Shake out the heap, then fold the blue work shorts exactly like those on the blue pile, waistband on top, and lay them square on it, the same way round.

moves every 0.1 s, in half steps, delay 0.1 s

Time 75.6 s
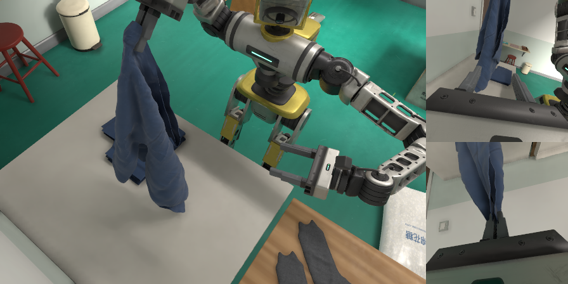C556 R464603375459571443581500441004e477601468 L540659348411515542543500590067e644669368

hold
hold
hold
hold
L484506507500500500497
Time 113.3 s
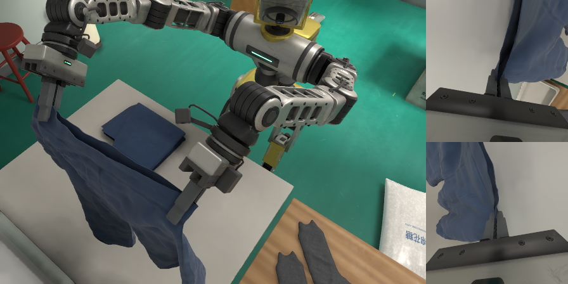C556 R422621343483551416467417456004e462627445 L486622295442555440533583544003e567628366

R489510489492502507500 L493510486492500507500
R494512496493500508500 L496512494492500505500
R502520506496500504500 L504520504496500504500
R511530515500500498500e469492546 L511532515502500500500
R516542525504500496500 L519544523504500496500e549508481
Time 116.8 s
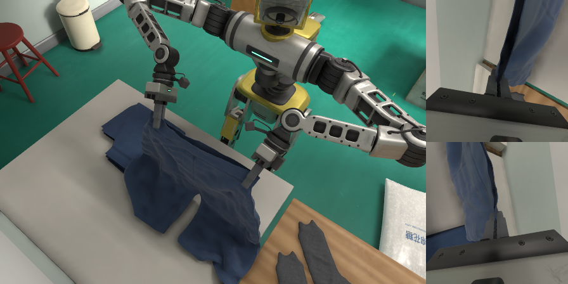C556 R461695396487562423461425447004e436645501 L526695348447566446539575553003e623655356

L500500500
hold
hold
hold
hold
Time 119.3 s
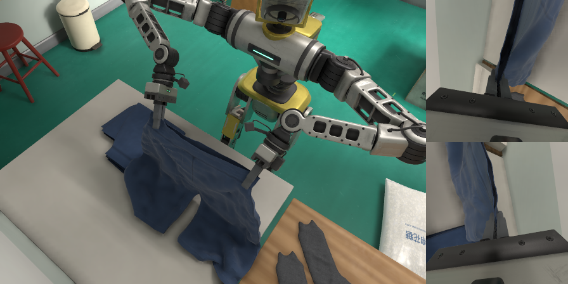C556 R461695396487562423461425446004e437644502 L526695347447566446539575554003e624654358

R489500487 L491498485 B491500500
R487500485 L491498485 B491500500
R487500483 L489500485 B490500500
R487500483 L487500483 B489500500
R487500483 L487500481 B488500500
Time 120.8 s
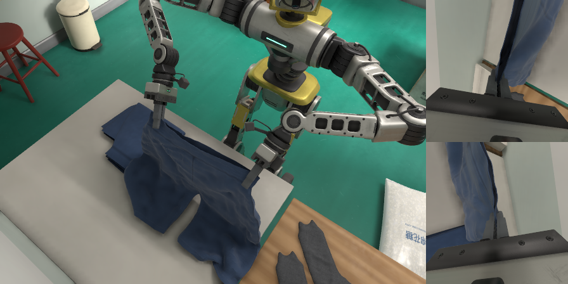C556 R461695396487562423461425446004e450642506 L526695348447566447540575554003e626653371

R480498475e506490476 L480498475 B484500500
R480500473 L480500475 B484500500
R480500475 L482500473 B483500500
R480500475 L482498475 B483500500
R480498475 L482498475 B483500500
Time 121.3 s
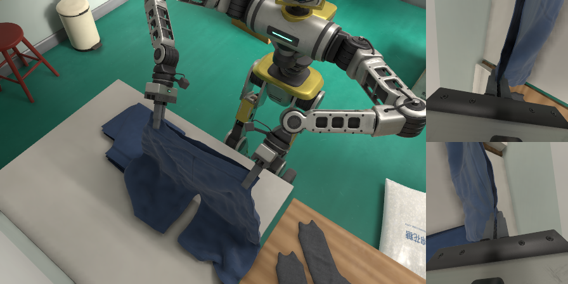C556 R461695396487562423461425446004e457640507 L525695348447566447540575554003e627654377

R480500475 L480500473 B483500500
R480500475 L482500473 B483500500
R480498475 L482500475 B484500500
R480500475 L482500475 B484500500
R480500475 L482500475 B484500500
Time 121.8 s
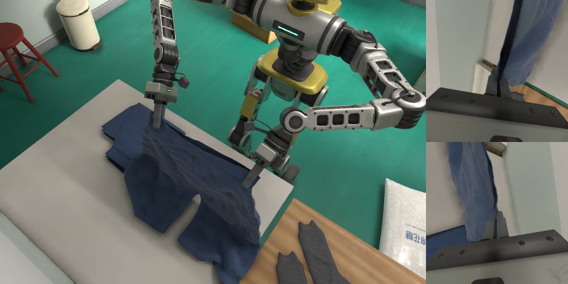C556 R461695396487562423461425446004e463641508 L526695348447566447539575554003e626654384

R481498477e508498476 L483498477 B485500500
R483498479 L483498477 B485500500
R481500479 L483500477 B485500500
R483500479 L483498479 B486500500
R483498479 L485498479e478494501 B487500500
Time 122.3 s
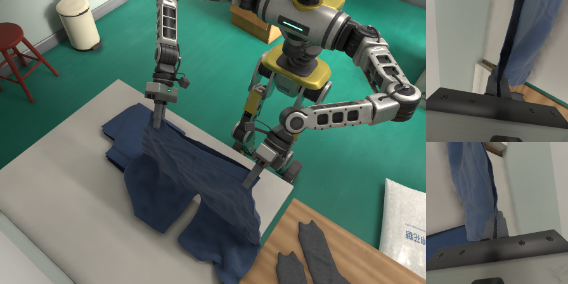C556 R461695396487562423461425446004e470642509 L526696348447566447539575554003e626655391

R483500479 L485500479 B487500500
R485500481 L487498481 B488500500
R485498483 L487500483 B488500500
R485500483 L487500481 B489500500
R487500485 L489500485 B490500500
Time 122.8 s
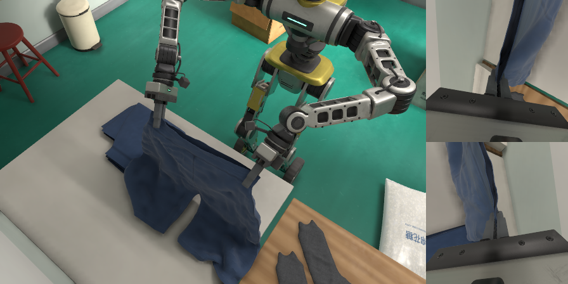C556 R461695396487562423461425446004e475646509 L526695348447566447539575554003e624654397

R489500487 L491498485 B491500500
R489500487 L491498487 B492500500
R491500489 L491498489 B492500500
R493500490 L493500490 B493500500
R493498492 L495500492 B494500500
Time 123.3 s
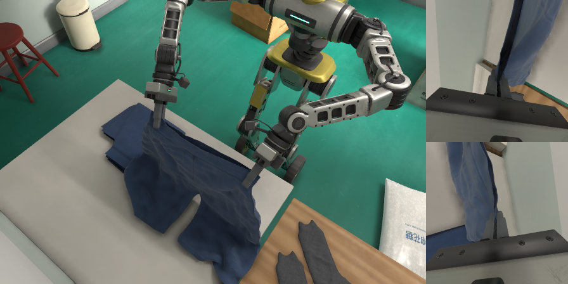C556 R461695396487562423461425446004e479649509 L526695348447566447539575554003e623655401

R492500493 L495500492 B495500500
R494500494 L496500494 B496500500
L498500496 B497500500
R498500498 L498500496
hold
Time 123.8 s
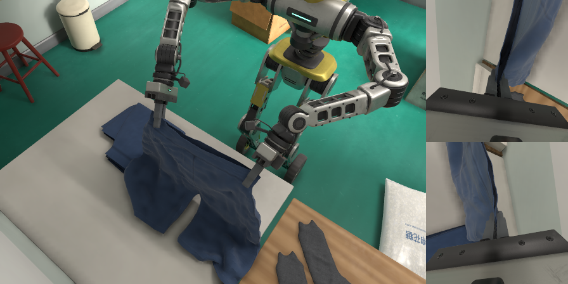C556 R462695397487562423461425447004e481651510 L526695348447566447539575554003e623656403

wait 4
L500500500
hold
hold
R500498500
L500498500
Re500506502 Le500506500
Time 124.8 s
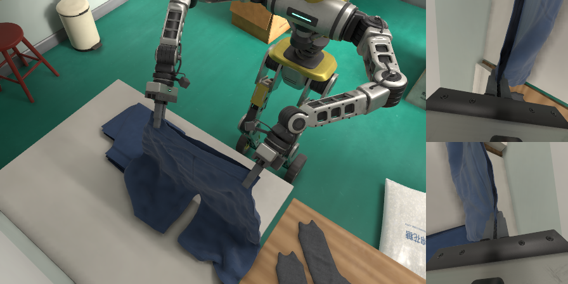C556 R461695396487562423461425447004e481651509 L526695348447566446539575554003e622656403

Re500510502 Le500510502
Re502512502 Le502512502
R500496500e502512502 Le500512502
Re502516502 Le500514502
Re502518502 Le500516502
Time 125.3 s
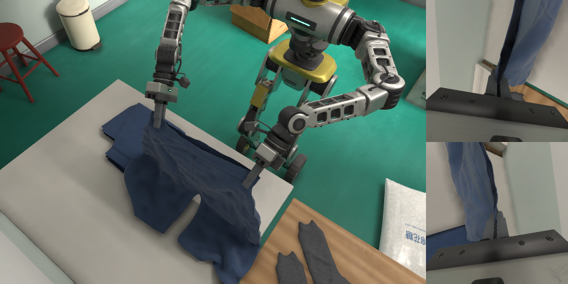C556 R462695396487562423461425447004e481654510 L526695348447566446539575554003e622658404

Re504518502 Le500518502
Re504518500 Le498518504
Re504522500 Le498520504
Re504522500 L502496500e498522504
Re506522500 Le498522504
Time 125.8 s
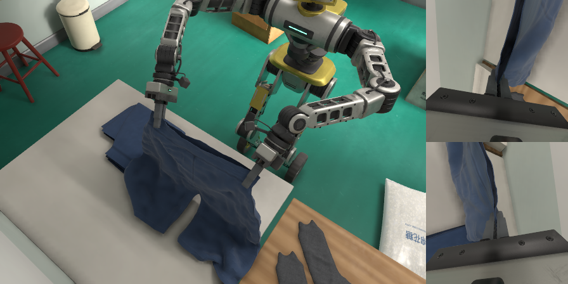C556 R462695396487562423461425447004e482659510 L526695348447566447539575554003e622664404

Re506524498 Le496522506
Re506526498 Le494524506
Re506526498 Le494524506
Re508524497 Le494522506
Re508524497 L500500500e492524505
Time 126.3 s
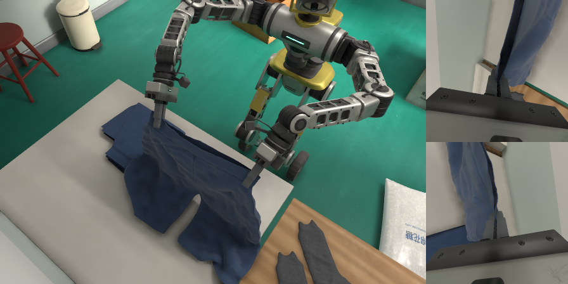C556 R462695396487562423461425447004e484666509 L526695348447566447539575554003e620670406

Re508524497 Le492524505
Re508524495 Le492522507
Re510526495 Le492522507
Re510526493 Le490522507
Re510524493 Le489522509
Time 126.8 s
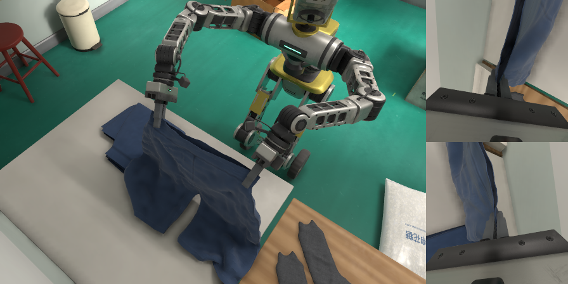C556 R462695396487562423461425446004e486673508 L526695348447566447539575553003e618677407

Re510524493 L500500500e489522509
R500500500e510520493 Le492518507
Re506514494 Le494512506
Re504510496 Le496508504
R500502502
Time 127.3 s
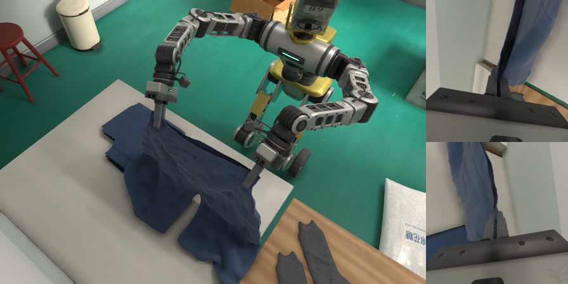C556 R462695396487562423461425447004e489679506 L526695348447566447539575553003e615682409

hold
hold
L502502500
hold
hold
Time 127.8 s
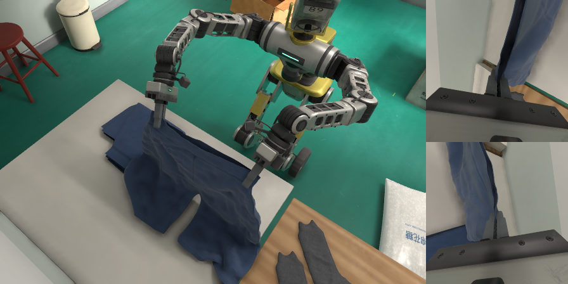C556 R462695397487562423461425447004e489680506 L526695348447566447539575553003e615682410

hold
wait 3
R507508510 L509508513
R517518523 L518518525
R526528538 L528528536
R531538546 L533538544
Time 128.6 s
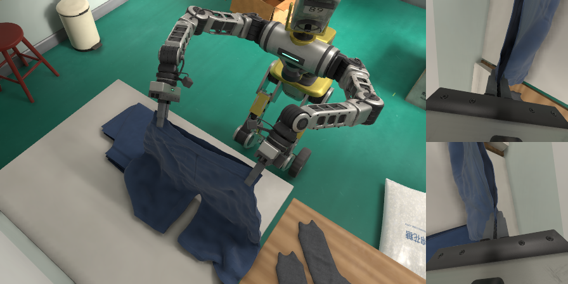C556 R464698400487562423461425447004e487679510 L528698352447566446539575553003e620683408

R535542550 L535542548
R535544550 L537544548
R535546548 L535546546
R533548546e493496546 L535546546
R531548544 L533548544
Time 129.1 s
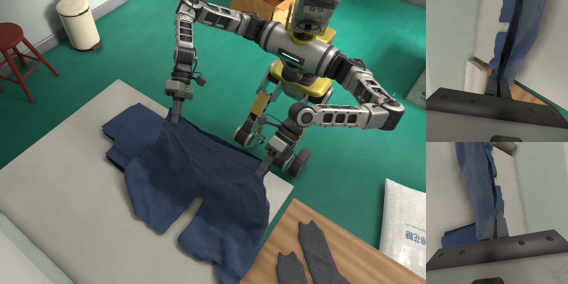C556 R474710413487562422461425447004e480678527 L538710365447566446539575553003e636686405

R531548544 L533548542
R531548542500500500500 L531550542500500500500
R531550542498500502500 L531550542498500500500
R529552542 L529552540498500502500e534514502
R528554540498502502500 L529554540498500502500
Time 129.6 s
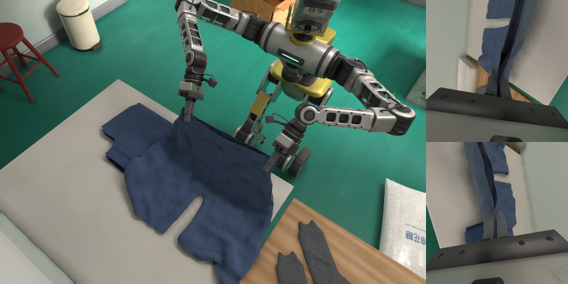C556 R483724425487561422462424448004e478679538 L547724377447565445539576552003e647692405

R528556538 L530554538498500502500
R528558538498500502500 L528556538498500502500
R526558536 L526558536498500502500
R524558534498500502500e489536515 L526558534498500502500
R524558532496500504500e489544515 L526558534496502502500
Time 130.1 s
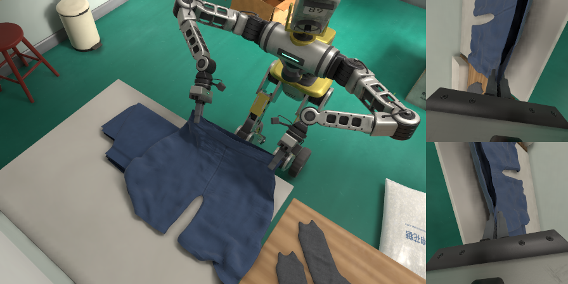C556 R490739436485559420462422450004e475688545 L555739387446562444537578550003e655698406

R524560534496500504500e487564519 L524558532496502504500
R522560531496500504500e489562517 L522560531496500504500
R520558527494500504500 L520560529496500504500
R517548521496500504500 L517550521496500504500
R511534517498500504500e497542512 L511534515
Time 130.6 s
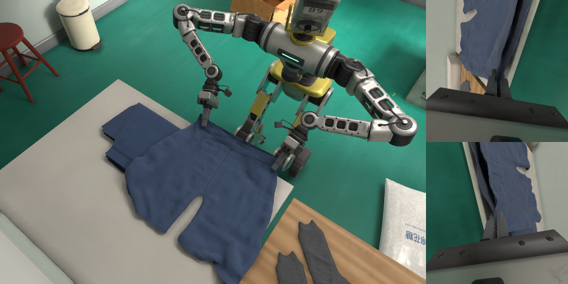C556 R497756444484554418465419453004e472703549 L561756396443558441534581547003e659707406

R505518508e500530506 L505518508498500500500
Re500510502
hold
hold
hold
hold
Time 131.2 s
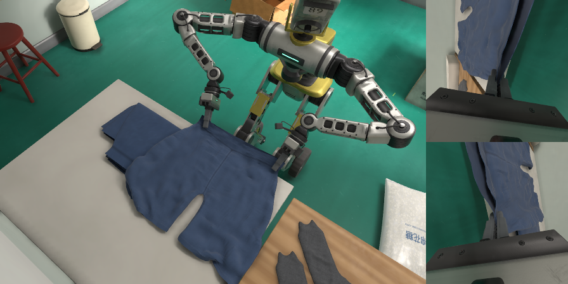C556 R498759445483554417466418454004e472708550 L562759397443557440534582546003e659710406

hold
hold
hold
R500502500500500500524
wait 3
R500500500500500500522
hold
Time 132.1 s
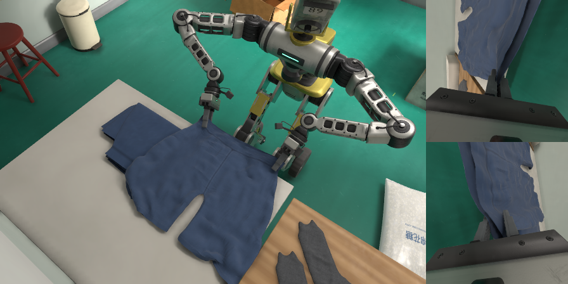C556 R498759445483554417466418454028e472708550 L562759397443557440534582546003e659710406

hold
hold
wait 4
R503502508500500498503
R507506518502500496511
R504510538508500493500
